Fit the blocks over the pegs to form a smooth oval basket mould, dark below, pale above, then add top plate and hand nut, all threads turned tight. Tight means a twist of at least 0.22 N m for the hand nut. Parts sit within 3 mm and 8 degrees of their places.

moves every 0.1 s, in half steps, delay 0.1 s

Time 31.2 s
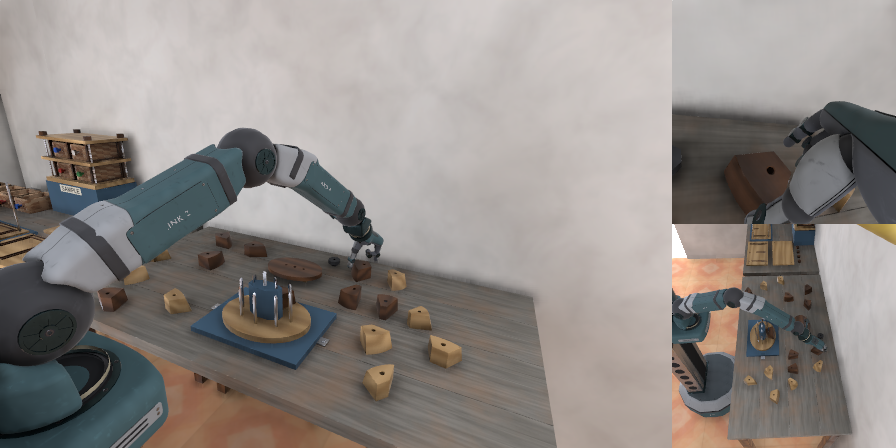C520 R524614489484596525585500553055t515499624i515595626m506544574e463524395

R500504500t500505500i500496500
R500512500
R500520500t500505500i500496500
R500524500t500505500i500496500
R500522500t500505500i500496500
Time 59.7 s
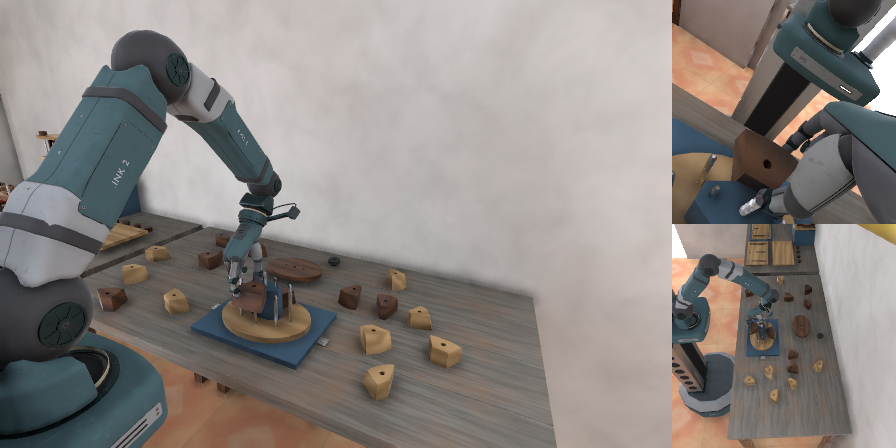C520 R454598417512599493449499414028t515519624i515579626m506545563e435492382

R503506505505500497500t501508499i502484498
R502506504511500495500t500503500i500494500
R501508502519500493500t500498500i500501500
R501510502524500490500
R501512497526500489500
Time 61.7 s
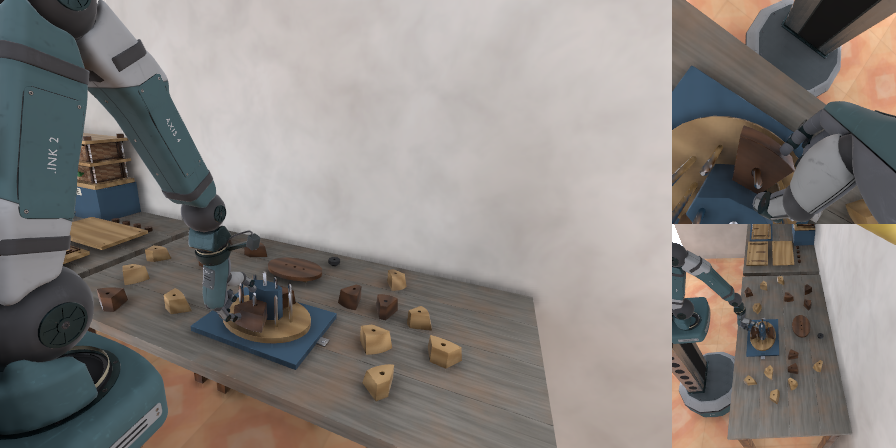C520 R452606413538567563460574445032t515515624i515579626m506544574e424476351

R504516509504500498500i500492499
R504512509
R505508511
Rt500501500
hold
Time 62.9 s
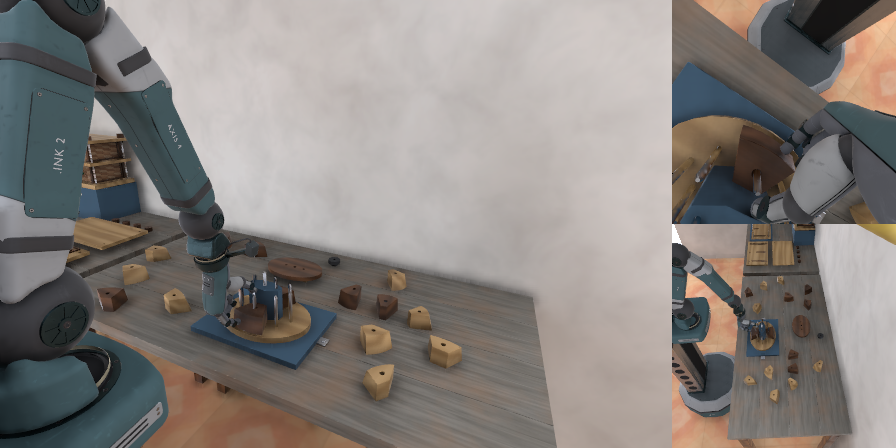C520 R452608413538566564461575446039t515509624i515583626m506544574e424477353

R499464498495500503500i500501500
R501462502483500506500t500501500
R502464504470500511500
R503466505459500516500
R504468507449500519500
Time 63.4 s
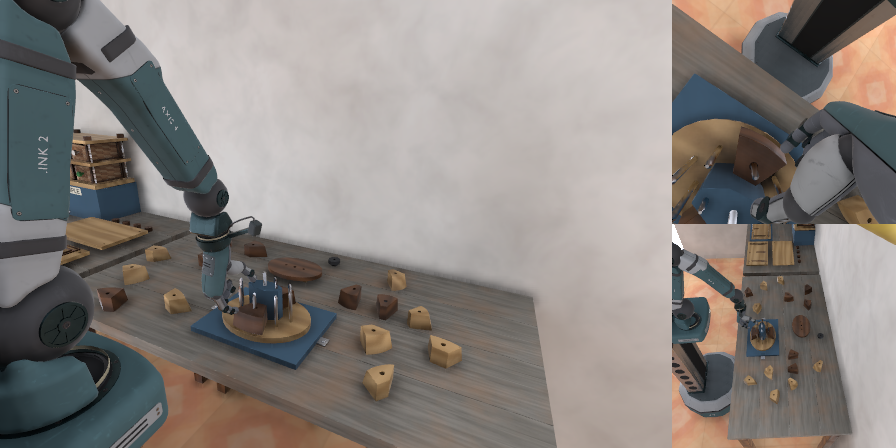C520 R452599413535575556458566438039t515509624i516584626m506544574e422475348

R504472509445500520500
R505474511444500521500
R503476510447500519500
R502480508451500518500
R501486506462500514500
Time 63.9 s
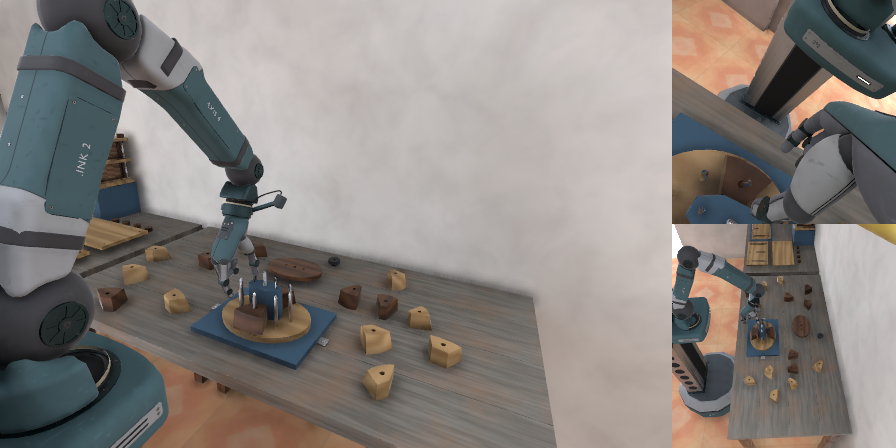C520 R452592413519597514450522416039t515510624i516584626m506544574e429482366

R502492504475500508500
R501498502488500504500
R500500500
hold
R500500500500500500500
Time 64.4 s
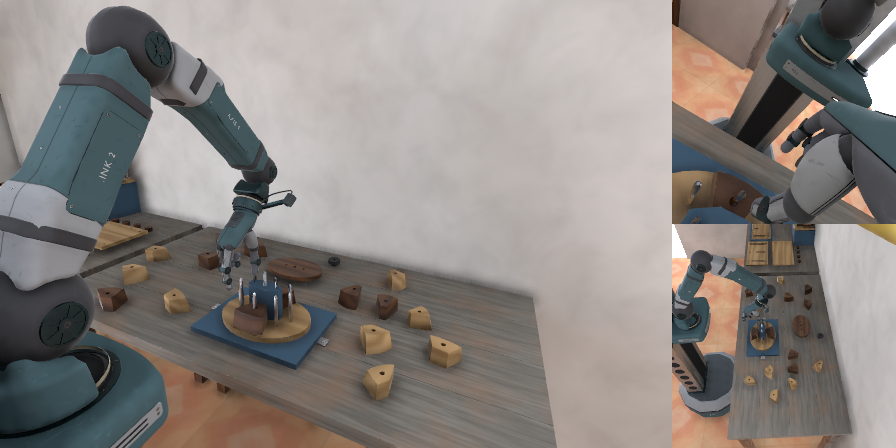C520 R452590413512599494449501414039t515510624i516584626m506544574e432487375

hold
Rt500498500i500503500m500500504
Rt500491501i503511501m499502521
Rt500483500i505517500m498523542
Rt500482499i506517499m500555545
Rt500487498i506510498m501553529
Rm502536510
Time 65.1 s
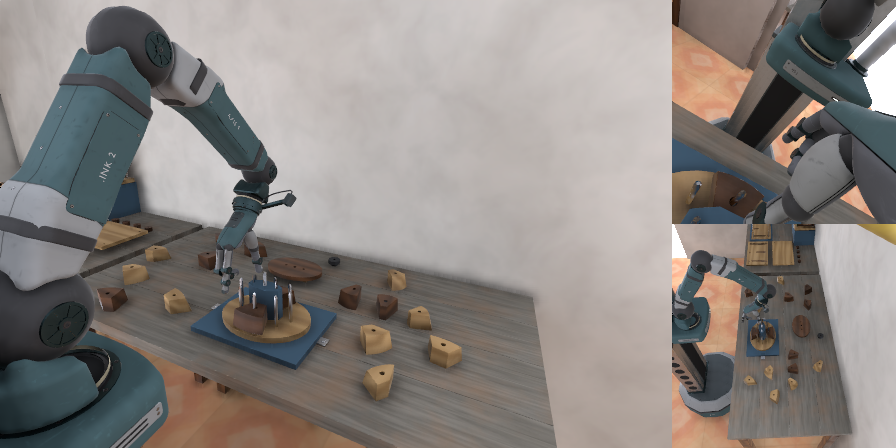C520 R452590413512599494449501414074t515494625i520601626m504564617e432487375

Rm501518499
Rm500509499
Rt500505501i500494501m500496499
R499496503499502498500t500511501i500488501m500488500
R501490506500504496500t500513501i500487500
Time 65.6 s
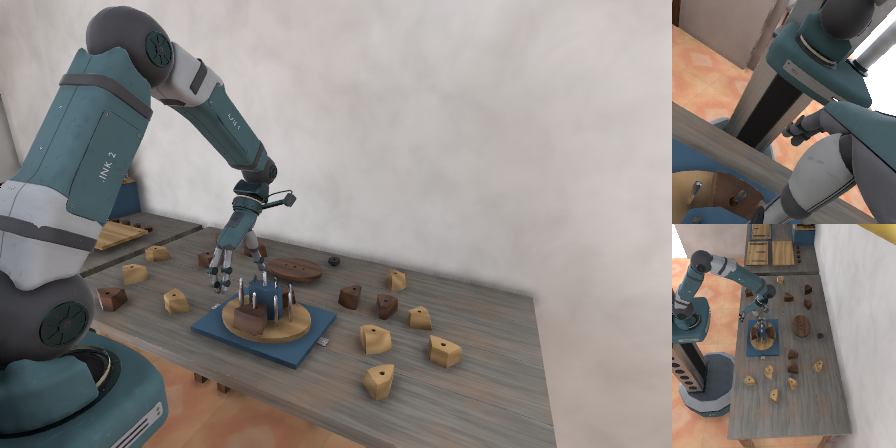C520 R452590413512599494449501414096t515489623i524604625m506604625e432487375

R501488520504508489500t500504501i500499500m500501500
R501488533507516483500t500509501i500498500m500498500
R502494548510526475500t500502500m500499500
R502498564514534469500t500508500i500493500m500494500
R501502573517538467500t501511500i500492501m500493500
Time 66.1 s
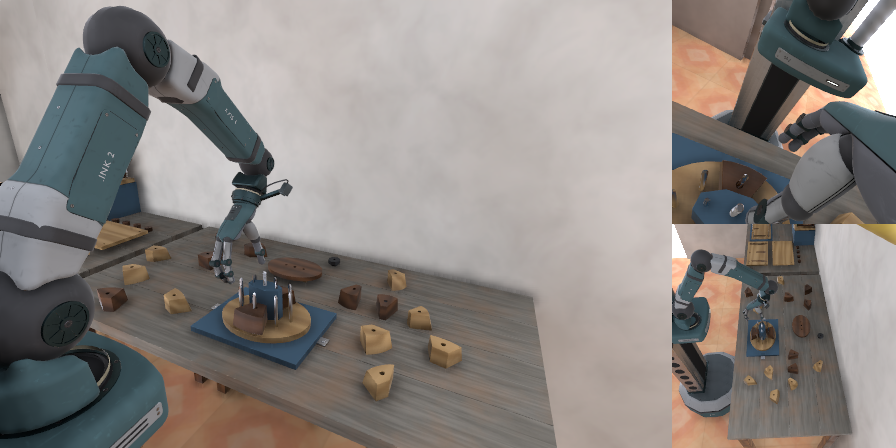C520 R453587420524597496440512421075t515503625i524593626m506594625e431487376

R499506579520542468500t500499500i500500499m500499500
R500510580521546470500t500495499i500503499
R498512581522548473500
R495516580524548477500m500501500
R495518580525550479500
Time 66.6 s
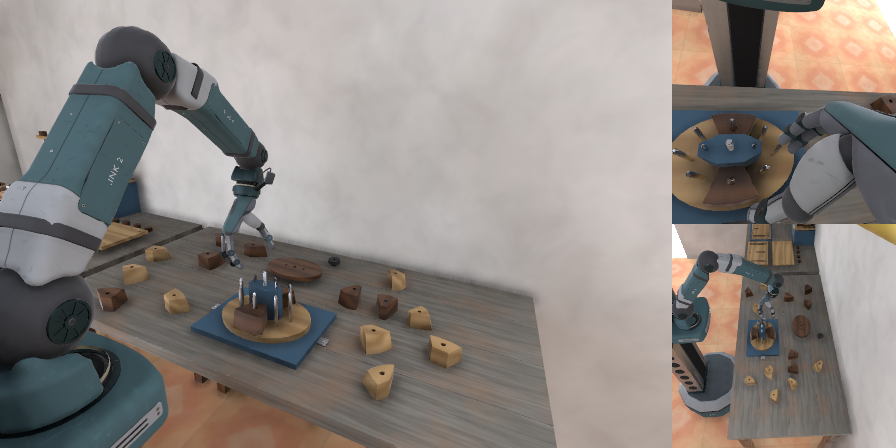C520 R453589441549587496422542454072t515504625i524591625m506591625e429492383

R495520580525550483500
R493522581526550485500
R490524583528552489500
R489524581527552491500
R488522580527552496500
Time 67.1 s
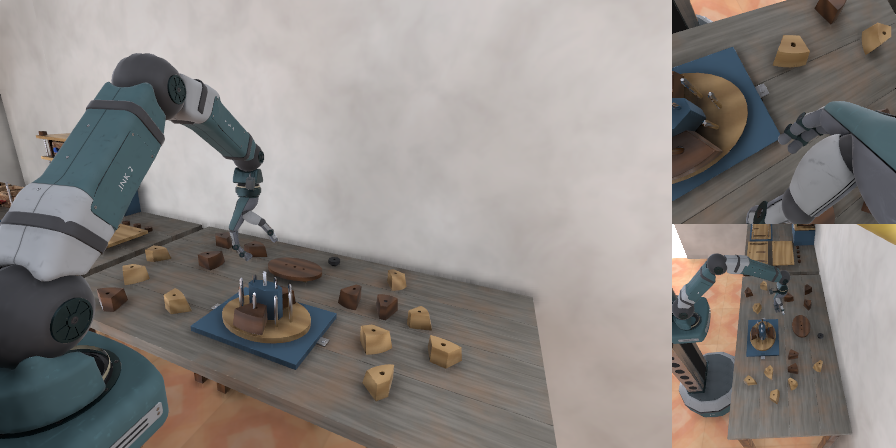C520 R451594463559580488420560505074t515502624i524591625m506591625e428499392

R486522580528552497500
R484520581530550501500
R484520580530550503500
R481520579529552506500
R478520578529550510500
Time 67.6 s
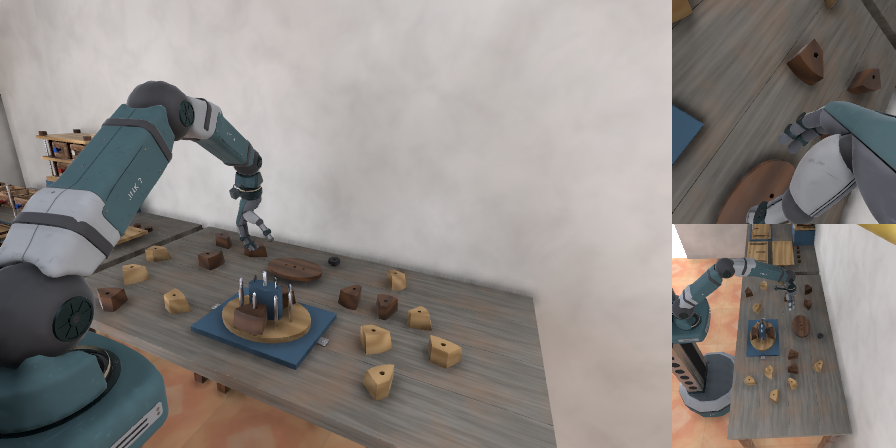C520 R447600484552583481436553555074t515502624i524591625m506591625e427508400

R476522579530550512500
R476520579529548514500
R475520577530548516500
R472522574530546521500
R470524571530544521500
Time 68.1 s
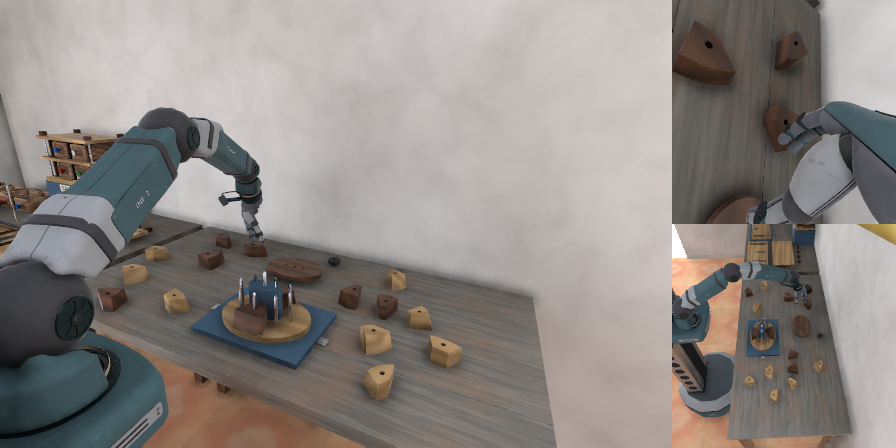C520 R440606505533593484465528590074t515502624i524591625m506591625e426519407

R473524567529540522500
R478524555523532520500
R483524542519524515500
R488520526513514509500
R493514512507508505500
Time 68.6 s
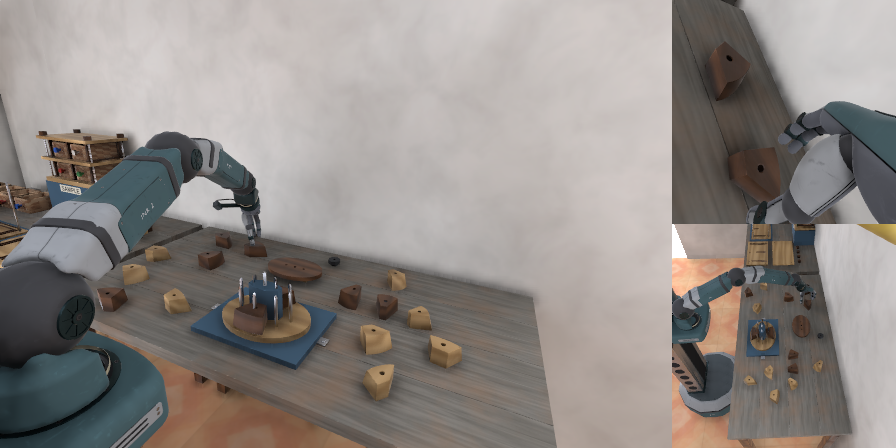C520 R433612522511599497494503600074t515502624i524591625m506591626e424529411

R496508504
hold
R500500500
hold
Rt500506500i500493500m500495500
R500504500
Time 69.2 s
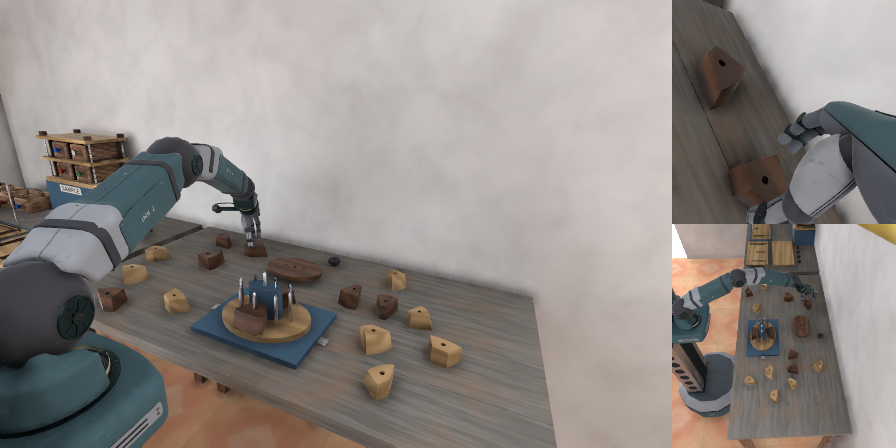C520 R432614524509600500498500600074t515502624i524591625m506591626e424531412

R500510500t500506500i500493500
R502518499t500505500i500494500m500495500
R502522499t500505500i500494500m500495499
R502520499t500505500i500494500m500495499
R500516500t500504500i500495500m500495500
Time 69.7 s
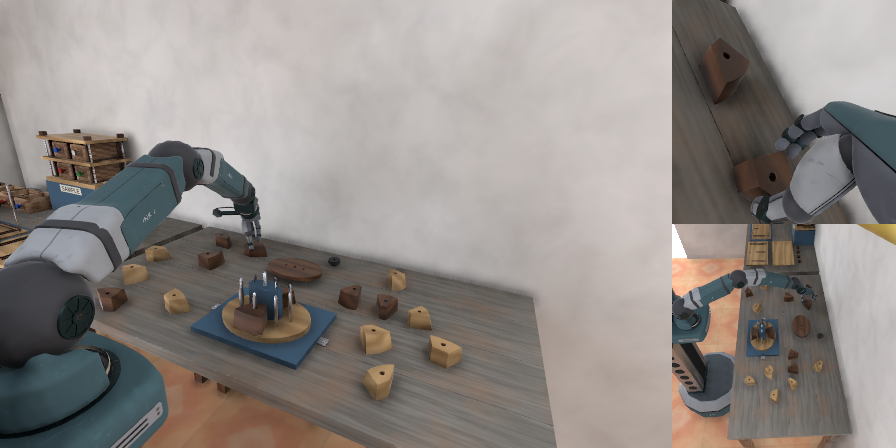C520 R432618523509600500498500600055t515511624i524580625m506583625e424533413

Rt500504500i500495500m500496500
Rt500504500i500496500m500496500
Rt500504500i500496500m500495500
Rt500501500i500501500m501500500
Rt500504500i500499500m500499500
Rt500505500
Rt500506500i499497500m500497500
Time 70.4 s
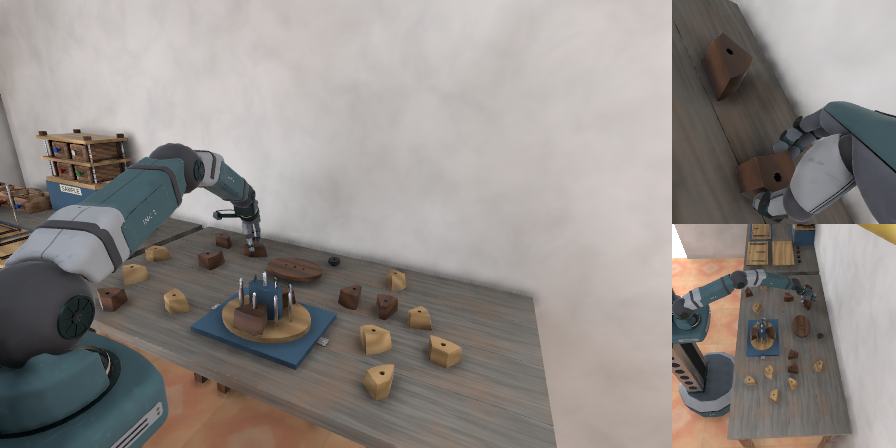C520 R432620524509600500498500600047t515515624i524575625m506579625e424534413

hold
Rt500505499i499497500m500496499
Ri500497500
hold
R500500500500498500500
R500500500500494496500
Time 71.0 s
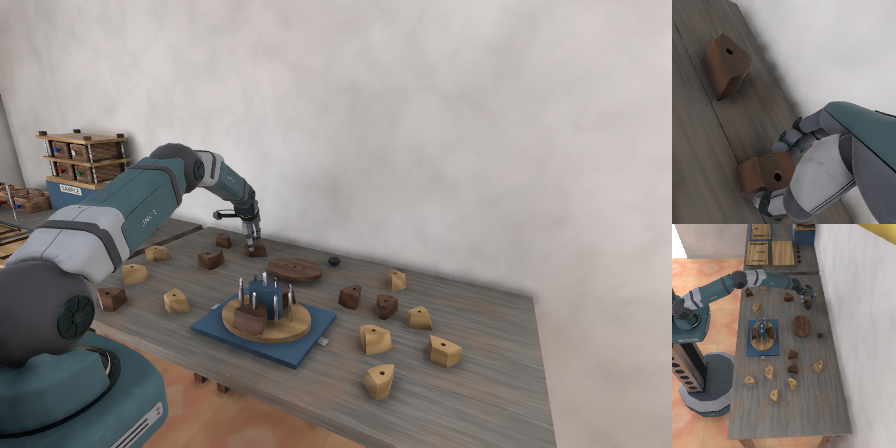C520 R432620524509600500498500600045t515516624i524574626m506578625e424534413

R499500498501490493500
R497500499503484487500
R497502499503476483500
R496502497503472479500
R496502497505472478500
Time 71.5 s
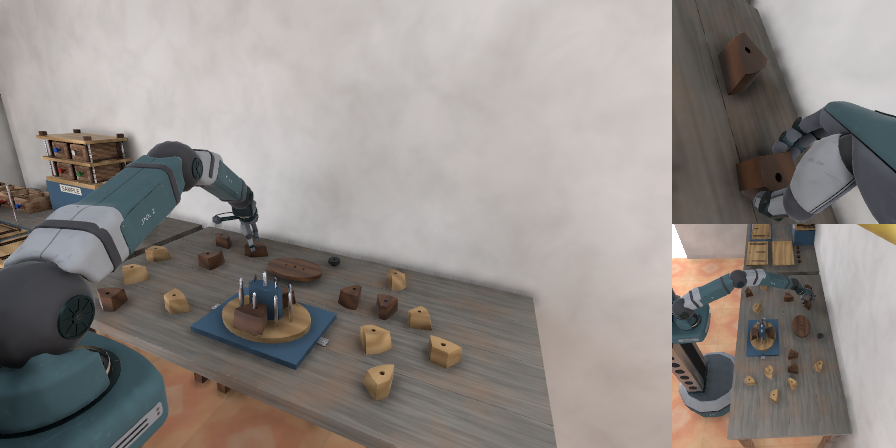C520 R432620524520598504483499598045t515516624i524574626m506578625e424533413

R496502497505474478500
R496502497505476479500
R498502496505482484500
R499502498504488489500
R500500500502494495500
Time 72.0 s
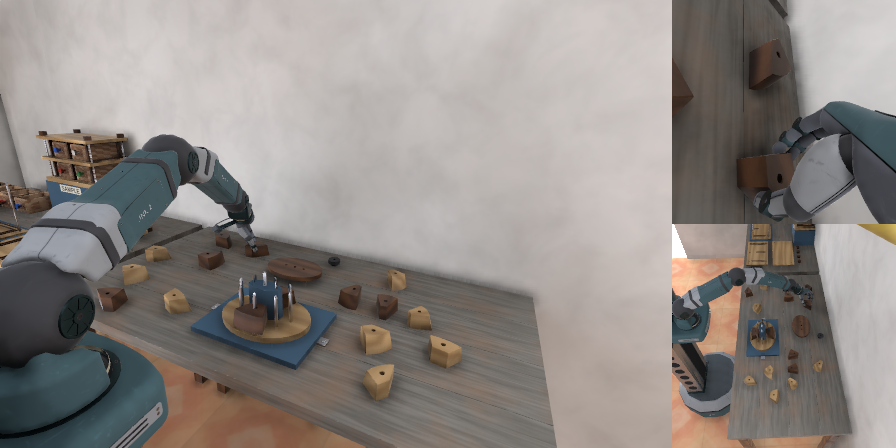C520 R432620523534593515462499593045t515516624i524574626m506578625e422530412

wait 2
Rt501510499i499496499m501495499
Rt501515498i499493499m500493499
Rt501517497m500492498
hold
R504494496t501515498i499493499
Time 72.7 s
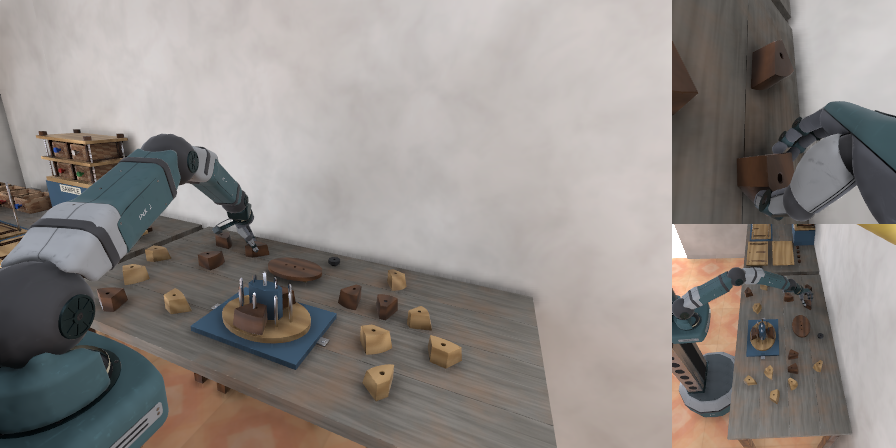C520 R432620523536592516461500592043t515517624i524573625m506578625e422529412

R510488488500502500500
R522476476500504500500
R535468463498506501500
R549462447499510503500
R558462433499512503500
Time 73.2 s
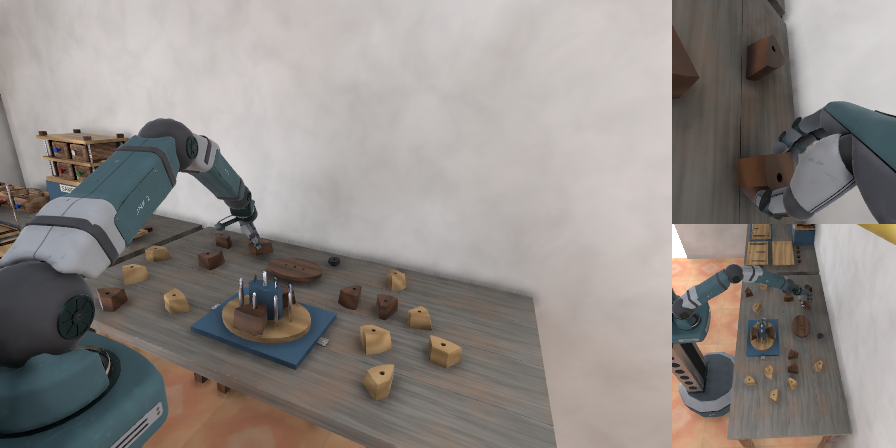C520 R437615517536592514464500593043t515517624i524573626m506578625e424522409

R564462422499514503500
R564464417499514503500
R562466414499514503500
R561470412498516501500
R559470408497516504500
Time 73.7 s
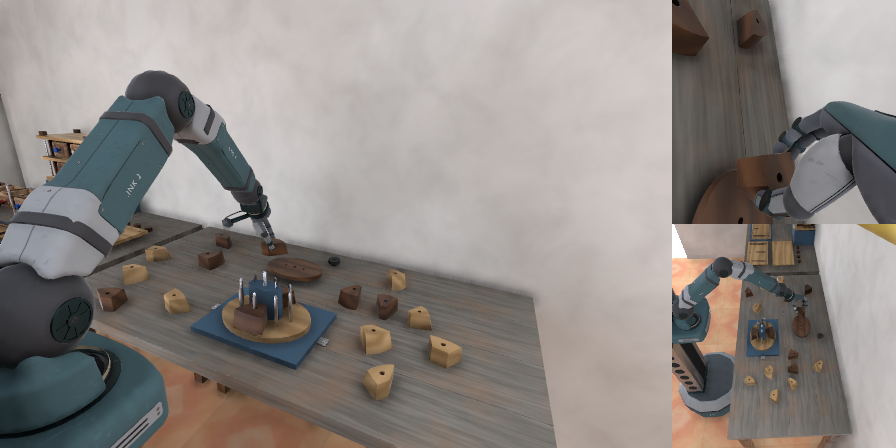C520 R453605496535593510477499597043t515517624i524573626m506578625e429504396

R554470406497516504500
R551470404498516501500
R550468402498516501500
R545468402497516504500
R540468400499516503500
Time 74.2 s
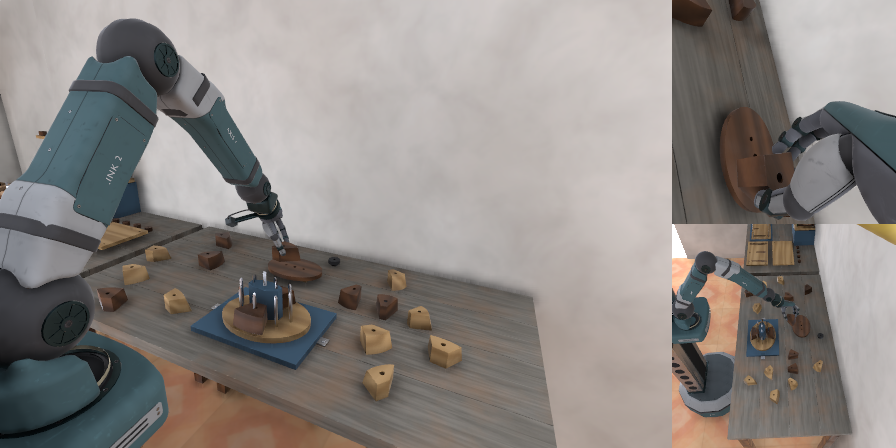C520 R466597470534594504491499600043t515517624i524573626m506578625e432490379

R536468397499516503500
R534468396497518504500
R529468396497518504500
R523472402499516503500
R517480413498514501500
